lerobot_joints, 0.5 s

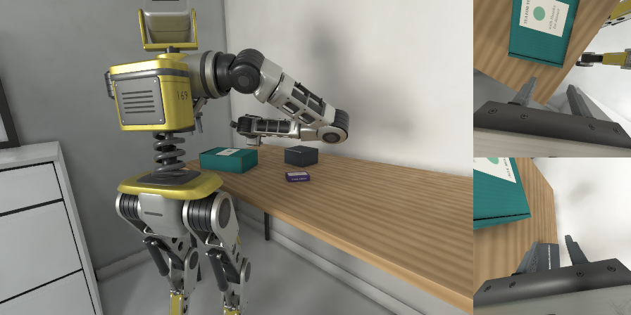R joints 33 52 -79 141 -29 -87 -1, 399 -162 162, 94 -2 -34, 34 -7 94, 50. L joints 90 51 -92 108 97 -81 -46, 419 177 181, -4 -17 -98, -98 20 1, 60. Torso joints 423. Base. Camera -561 -407 326, 90 35 -25, 34 -94 -6
{"right_j1.pos": 32.7, "right_j2.pos": 51.7, "right_j3.pos": -79.2, "right_j4.pos": 140.9, "right_j5.pos": -29.1, "right_j6.pos": -86.9, "right_j7.pos": -1.0, "right_grip.pos": 46, "left_j1.pos": 89.7, "left_j2.pos": 51.3, "left_j3.pos": -91.6, "left_j4.pos": 107.8, "left_j5.pos": 96.7, "left_j6.pos": -81.4, "left_j7.pos": -45.6, "left_grip.pos": 55, "t1.pos": 422.9, "forward.pos": 0.0, "left.pos": 0.0, "turn_left.pos": 0.0}

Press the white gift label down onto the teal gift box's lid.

{"done": true}
